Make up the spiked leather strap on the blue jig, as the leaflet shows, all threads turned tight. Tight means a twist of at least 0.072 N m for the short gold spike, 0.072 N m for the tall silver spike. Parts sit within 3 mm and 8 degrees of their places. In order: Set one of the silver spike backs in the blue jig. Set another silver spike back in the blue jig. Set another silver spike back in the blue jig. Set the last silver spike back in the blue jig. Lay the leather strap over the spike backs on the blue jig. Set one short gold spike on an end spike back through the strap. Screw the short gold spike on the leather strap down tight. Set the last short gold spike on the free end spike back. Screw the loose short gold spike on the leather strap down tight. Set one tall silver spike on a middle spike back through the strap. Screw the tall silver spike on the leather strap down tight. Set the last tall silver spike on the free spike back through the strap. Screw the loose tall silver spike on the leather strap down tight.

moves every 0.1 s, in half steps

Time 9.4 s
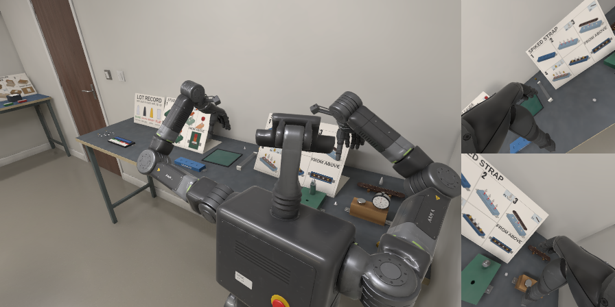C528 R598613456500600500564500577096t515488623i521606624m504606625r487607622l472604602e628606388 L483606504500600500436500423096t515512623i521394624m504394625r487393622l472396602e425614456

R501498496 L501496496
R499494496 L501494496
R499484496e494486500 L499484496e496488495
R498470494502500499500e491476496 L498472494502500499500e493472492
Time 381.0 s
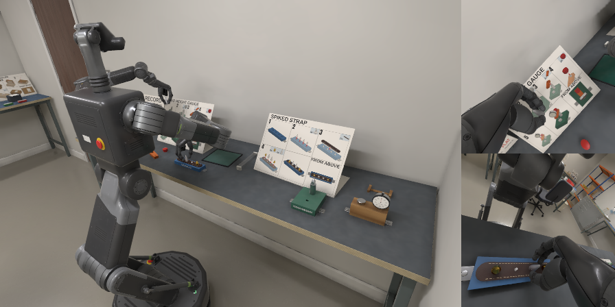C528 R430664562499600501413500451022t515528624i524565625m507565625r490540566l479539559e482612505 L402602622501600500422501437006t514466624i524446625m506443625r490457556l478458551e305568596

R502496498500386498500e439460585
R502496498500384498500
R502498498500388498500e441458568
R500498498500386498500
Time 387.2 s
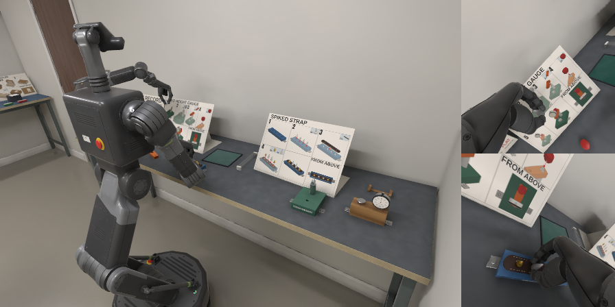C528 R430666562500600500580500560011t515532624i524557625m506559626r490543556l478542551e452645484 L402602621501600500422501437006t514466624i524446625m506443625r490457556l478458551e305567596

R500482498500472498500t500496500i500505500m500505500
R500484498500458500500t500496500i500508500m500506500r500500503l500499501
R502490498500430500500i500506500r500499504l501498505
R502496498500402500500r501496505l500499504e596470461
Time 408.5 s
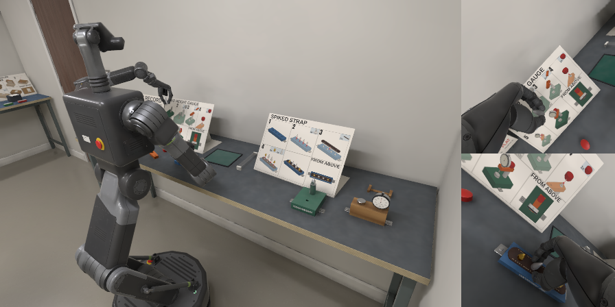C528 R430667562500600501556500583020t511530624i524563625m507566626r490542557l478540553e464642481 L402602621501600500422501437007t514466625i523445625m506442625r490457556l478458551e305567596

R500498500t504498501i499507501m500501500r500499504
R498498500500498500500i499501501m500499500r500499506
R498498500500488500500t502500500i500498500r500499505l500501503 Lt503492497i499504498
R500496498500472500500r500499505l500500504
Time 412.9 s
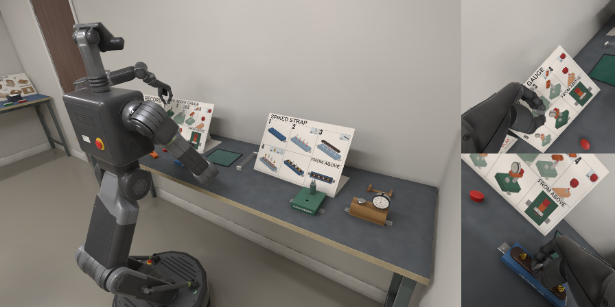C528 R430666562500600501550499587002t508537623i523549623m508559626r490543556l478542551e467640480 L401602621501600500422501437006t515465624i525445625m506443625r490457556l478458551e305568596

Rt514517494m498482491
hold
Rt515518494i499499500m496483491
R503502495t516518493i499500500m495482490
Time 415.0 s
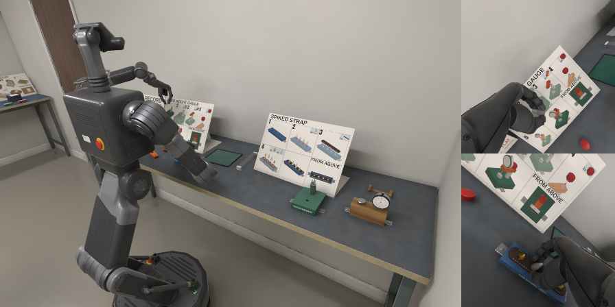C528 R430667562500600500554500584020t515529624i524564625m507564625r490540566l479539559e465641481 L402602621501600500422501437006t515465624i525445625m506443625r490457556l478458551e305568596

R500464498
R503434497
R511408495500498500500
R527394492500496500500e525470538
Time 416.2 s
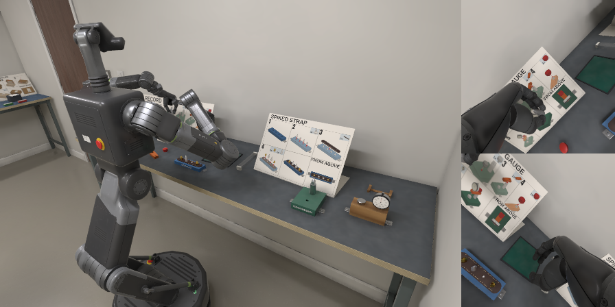C528 R463623555500600500544500590024t515527624i524566625m507566625r490540566l479539559e488623482 L412613603500600500425500434006t515465624i525445625m506443625r490457556l478458551e314570599

R603442475500494500500e587410432 L549546407500494500500
R605444473500494500500 L547548406500494500500
R605446473500494502500 L547550408500494500500
R603444475500492500500 L545552408500494500500e596526508
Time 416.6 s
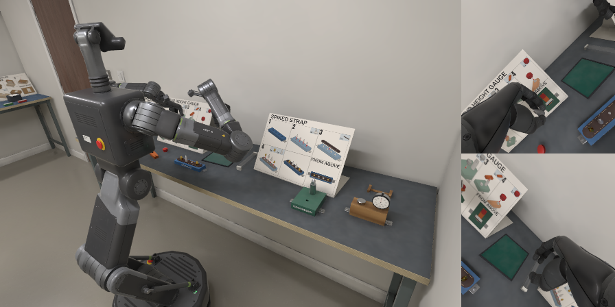C528 R484613551500600500541500591024t515527624i524566625m507566625r490540566l479539559e501609470 L422623586500600500428500431006t515465624i525445625m506443625r490457556l478458551e329575603

R601444476500492500500 L546554412500494500500
R591446478502494500500 L544556413500494500500
R576454481502496500500 L545560414
R554464486500496500500 L542564419500494500500
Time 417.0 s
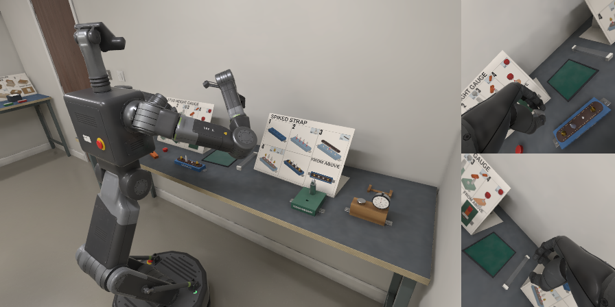C528 R501604547500600501537500593024t515527624i524566625m507566625r490540566l479539559e505602463 L431635569500600500430500428006t515465624i525445625m506443625r490457556l478458551e349582602

R533474491 L539572424500494500500e594552469
R515484495 L533580434500494500500e579554466
L525588445500494498500e560558464
L516590460
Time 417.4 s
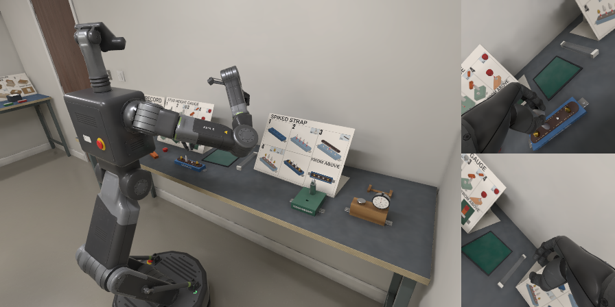C528 R505601546499600500536500593024t515527624i524566625m507566625r490540566l479539559e506600462 L438651557500600500434500425006t515465624i525445625m506443625r490457556l478458551e365593596

L507578478500496498500
L501560494
L498538500
R496498501 L496520501
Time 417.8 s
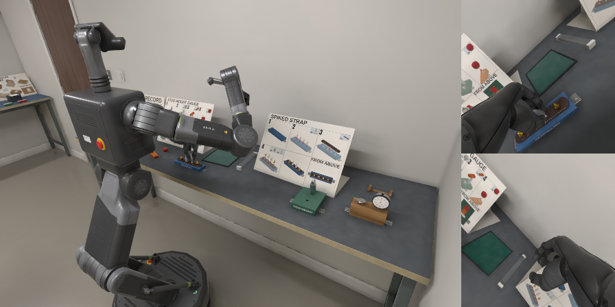C528 R504601547499600500536500593024t515527624i524566625m507566625r490540566l479539559e506600462 L439662556500600500435500424006t515465624i525445625m506443625r490457556l478458551e367601593

hold
hold
hold
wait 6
R494496501 L496498501
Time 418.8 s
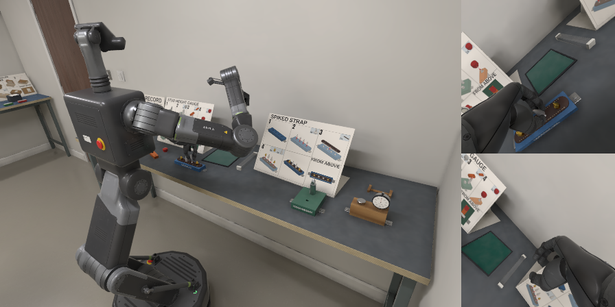C528 R504601547499600500536500593024t515527624i524566625m507566625r490540566l479539559e506600462 L439663556500600500434500424006t515465624i525445625m506443625r490457556l478458551e367602592

L497498503i498505498
hold
L498498500
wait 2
Le511482502
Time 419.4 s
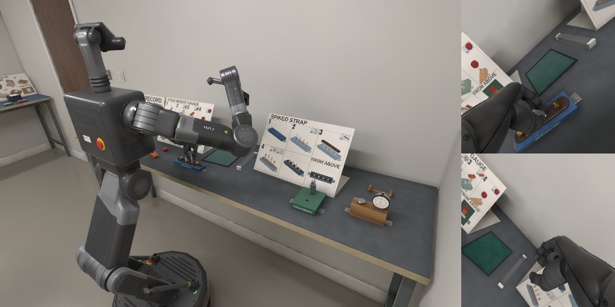C528 R504601547499600500536500593024t515527624i524566625m507566625r490540566l479539559e506600463 L439663556500600500434500424006t515465624i524445625m506443625r490457556l478458551e366602592

Le522460505
Le530442508
Le534438505
Le531442501
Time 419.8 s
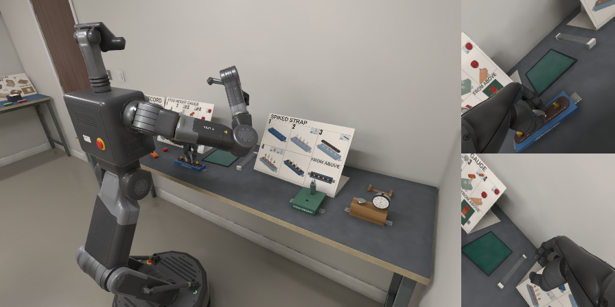C528 R504601547499600500536500593024t515527624i524566625m507566625r490540566l479539559e506600463 L439663556500600500435500424006t515465624i524445625m506443625r490457556l478458551e371592594

hold
hold
hold
hold
L496500499
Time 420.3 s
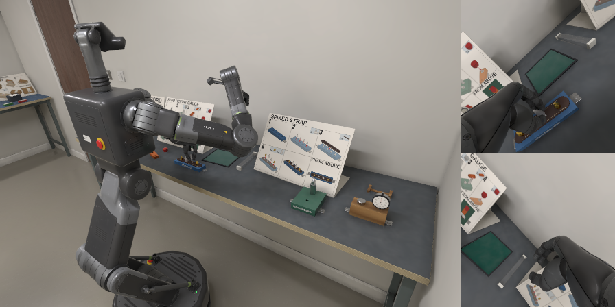C528 R504601547499600500536500593024t515527624i524566625m507566625r490540566l479539559e506600463 L439663556500600500435500424006t515465624i524445625m506443625r490457556l478458551e373588594

L496504499
L496506499
hold
L498502498
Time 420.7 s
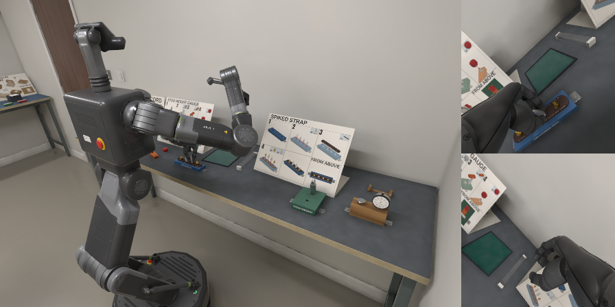C528 R504601547499600500536500593024t515527624i524566625m507566625r490540566l479539559e506600463 L438664556500600500435500424006t515465624i524445625m506443625r490457556l478458551e373589594

hold
hold
hold
L496498501
hold
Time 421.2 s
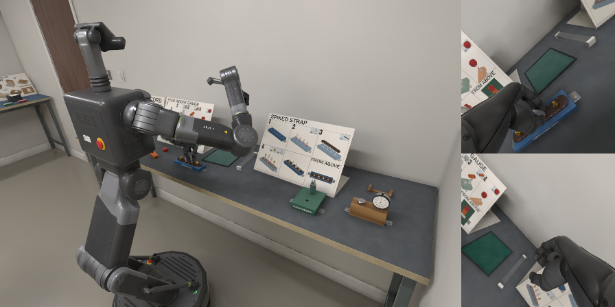C528 R504601547499600500536500593024t515527624i524566625m507566625r490540566l479539559e506600463 L438664556500600500435500424006t515465624i524445625m506443625r490457556l478458551e373589594

hold
hold
L498500498
hold
L500502498
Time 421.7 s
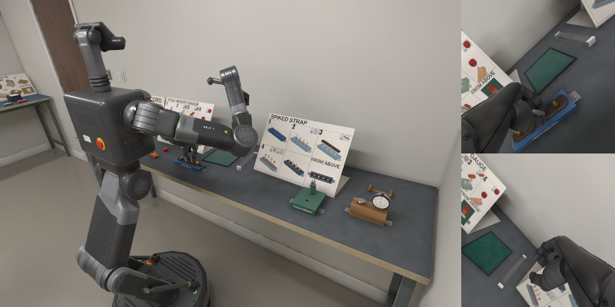C528 R504601547499600500536500593024t515527624i524566625m507566625r490540566l479539559e506600463 L438664556500600500435500424006t515465624i524445625m506443625r490457556l478458551e373589594

L498504498
L498506498
L498506498
L498506498
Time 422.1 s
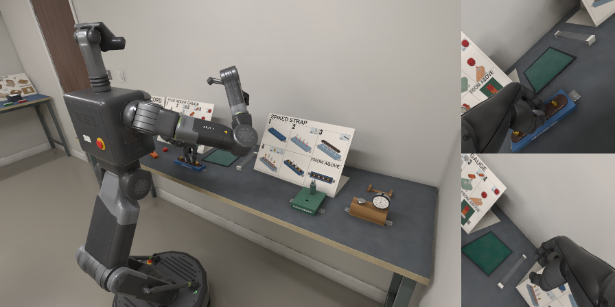C528 R504601547499600500536500593024t515527624i524566625m507566625r490540566l479539559e506600463 L438666556500600500435500424006t515465624i524445625m506443625r490457556l478458551e373590593

hold
hold
R496498499
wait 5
L498500498500512500500t501491498m499505498e499488504
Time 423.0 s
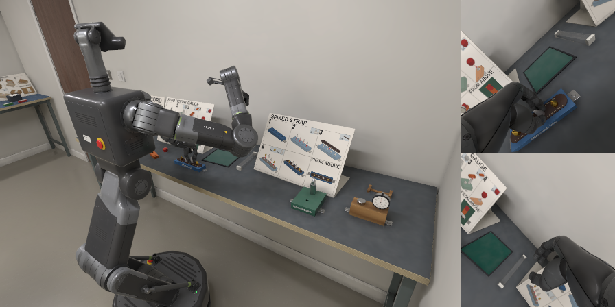C528 R504601547499600500536500593024t515527624i524566625m507566625r490540566l479539559e506600463 L439666556500600500434500425006t515465624i524445625m506443625r490457556l478458551e373591593

L498500498500526500500
L496500499500546500500t501491497m500505498
L496500501500562500500e466464522
L496500501500580500500t501494498i499503499m500504498
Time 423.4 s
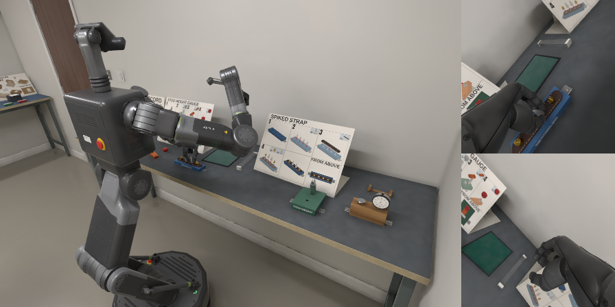C528 R504601547499600500536500593024t515527624i524566625m507566625r490540566l479539559e506600463 L438666556500600500413500450006t515465624i524445625m506443625r490457556l478458551e369586596

L496500499500592500500i499504499r500500501e468434521
L496500499500600500500t501492498
L496500499498600500500t501491497i499505498
L496500499498586500500r499500499
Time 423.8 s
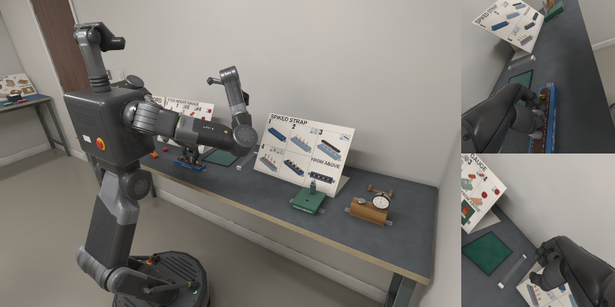C528 R504601547499600500536500593024t515527624i524566625m507566625r490540566l479539559e506600463 L438667556500600501401499514006t515465624i524446625m506443624r490457556l478458551e366572599

L498498500498566500500m500504499
L498498500500538500500t500491498
hold
hold
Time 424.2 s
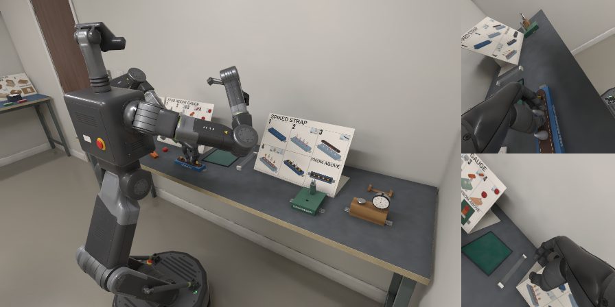C528 R504601547499600500536500593024t515527624i524566625m507566625r490540566l479539559e506600463 L438667556500600501407499536006t514465624i524446625m506443625r489457556l478458551e371563597

hold
Lt500493497i499503499
L498500498t500494498m500503498r500500501
hold
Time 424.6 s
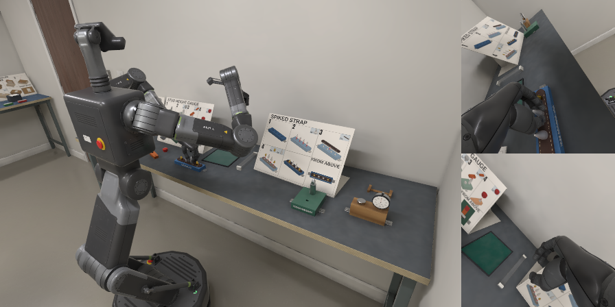C528 R504601547499600500536500593024t515527624i524566625m507566625r490540566l479539559e506600463 L438667556500600501407499536006t514465624i524446625m506443625r490457556l478458551e371563597

Lm500503499l500501501
Lt501493498
Lt500496499i500501499m500502499
Lt501500500i500501500m500500499l500499499
L498500498500498500500t500501500i500499500m500499500
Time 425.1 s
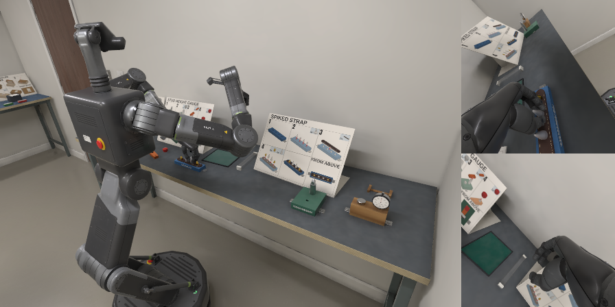C528 R504601547499600500536500593024t515527624i524566625m507566625r490540566l479539559e506600463 L438667556500600501407499536008t514466624i524445625m506442624r490457557l478458551e371563597

Lt500502500i500498500m500498500
L498498500500492500500t500502500i500497500m500497500
L496496501500484500500t500503500i500497500m500497500
L498496498500466500500t500505500i500492500m500495500r500500502l500500501e474532514
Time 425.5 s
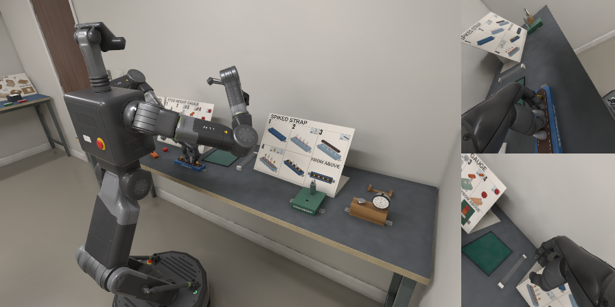C528 R504601547499600500536500593024t515527624i524566625m507566625r490540566l479539559e506600463 L438667556499600501404499528014t514469624i524442625m506439625r490457557l477458551e369565597

L498496498500446498500t501503500r501503504l501502503
L498496500500426498500i500494500r500502506l501502506e474572510
L498496500500408498500m501498501r500500504l501501503
L500496500500396500500r500500504l501502503e519578486
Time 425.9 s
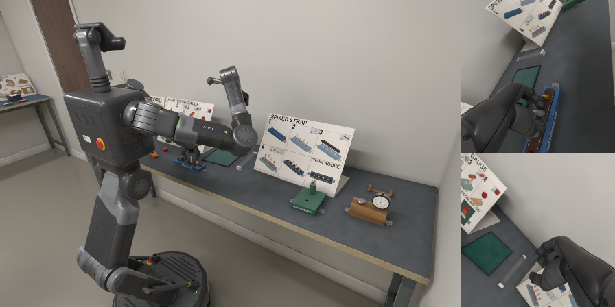C528 R504601547499600500536500593024t515527624i524566625m507566625r490540566l479539559e506600463 L438666556500600499403500477022t515472624i524435625m506435625r490459563l478460556e364577599

L500498498502392500500r500501503l501501503
L500498500502392500500r500501503l501501503e557568463
L500498498502392500500
L500498500502392500500l500500501e565562449
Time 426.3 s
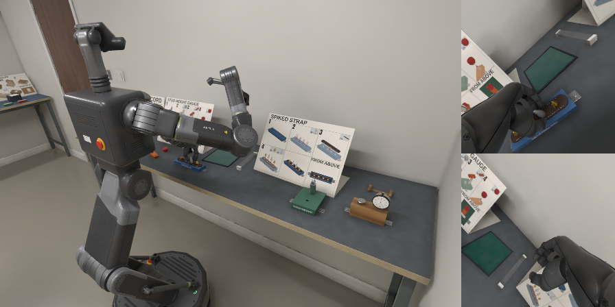C528 R504601547499600500536500593024t515527624i524566625m507566625r490540566l479539559e506600463 L439666556500600499443500418022t515472624i524435625m507435625r490460566l479461559e373591593

L498498498502392500500
L498498498502402500500e550556446
L498500498500420502500
L498500498500446502500
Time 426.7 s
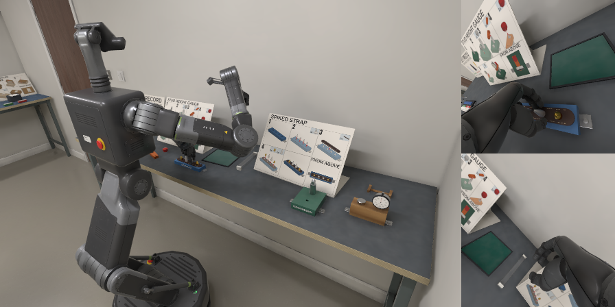C528 R504601547499600500536500593024t515527624i524566625m507566625r490540566l479539559e506600463 L439666556500600500500500400022t515472624i524435625m507435625r490460566l479461559e382602584

L498500498500474500500
hold
hold
Lt500498500i500501500m500503500
Lt500495500i500504500m500505500
